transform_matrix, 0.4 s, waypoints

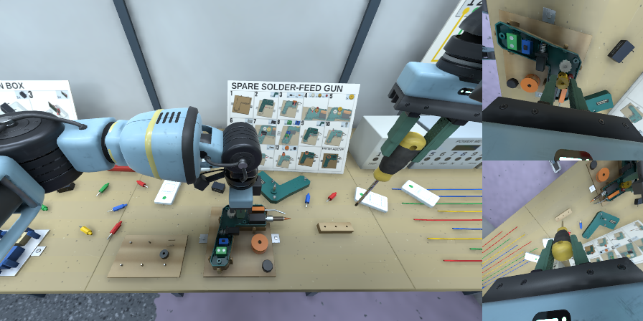R 420 -263 302, -1 1 -100, 34 94 0, 31. L 448 1 75, 0 0 -100, 100 0 0, 24. Base. Head 0 45. Camera 201 0 498, 71 0 -71, 0 -100 0
right matrix: -0.942 0.335 -0.009 0.420 0.335 0.942 0.007 -0.263 0.011 0.003 -1.000 0.302; gripper: 0.031
left matrix: -0.005 1.000 0.000 0.448 1.000 0.005 0.003 0.001 0.003 0.000 -1.000 0.075; gripper: 0.024
base: 0.000 0.000 0.000
head: -0.002 0.786

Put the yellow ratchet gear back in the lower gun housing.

right gripper: 0.000
left matrix: -0.005 1.000 0.000 0.448 1.000 0.005 0.003 0.000 0.003 0.000 -1.000 0.070; gripper: 0.021
head: -0.001 0.784
